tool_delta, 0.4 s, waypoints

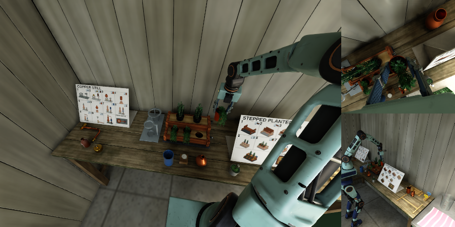R 297 497 525, 7 98 19, 94 -1 -34, 54. Base. Camera 759, 0 71 71, 100 0 0

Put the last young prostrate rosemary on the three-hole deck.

R436435537499499503490 B500500500
